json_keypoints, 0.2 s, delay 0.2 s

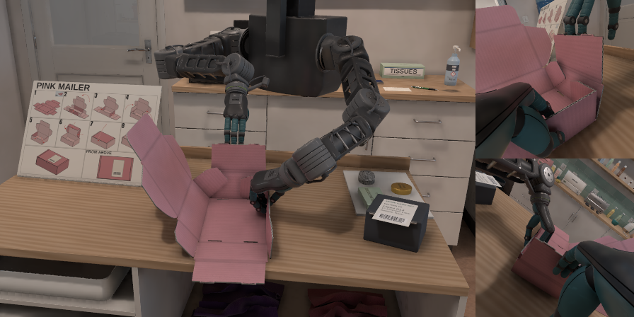R 502 177 133, 7 5 -100, 81 59 8, 80, tips 15 -1 124, 21 91 125, 4 96 125, -12 96 122. L 592 347 34, -33 -24 -91, -39 92 -10, 0, tips 19 -44 122, 21 -56 125, 3 -52 124, -12 -49 121. Base. Camera 1467 998 547, -71 -61 -34, -65 76 0
{"right": {"points": [494.4, 171.6, 252.3, 462.2, 148.2, 128.6, 542.5, 206.5, 136.7], "thumb": [15.4, -0.9, 124.5], "index": [21.1, 91.5, 125.4], "middle": [4.1, 95.8, 124.9], "ring": [-12.4, 96.1, 121.9]}, "left": {"points": [631.6, 376.0, 143.8, 587.7, 356.5, 33.4, 595.4, 338.2, 35.3], "thumb": [19.3, -43.5, 121.8], "index": [21.4, -56.2, 124.7], "middle": [3.3, -52.2, 123.6], "ring": [-12.1, -49.1, 121.0]}, "base": [0.0, 0.0, 0.000]}

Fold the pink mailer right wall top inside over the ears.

{"right": {"points": [523.6, 203.7, 254.0, 497.3, 183.4, 131.5, 562.5, 233.7, 137.0], "thumb": [15.5, 12.4, 124.4], "index": [21.1, 84.3, 125.5], "middle": [4.0, 89.1, 125.0], "ring": [-12.4, 89.4, 121.9]}, "left": {"points": [628.5, 373.7, 135.6, 583.5, 354.7, 25.5, 591.2, 336.3, 27.3], "thumb": [15.3, -69.5, 107.8], "index": [19.8, -37.1, 115.8], "middle": [4.3, -45.1, 120.0], "ring": [-11.9, -48.1, 120.5]}, "base": [-0.1, 0.1, 0.000]}
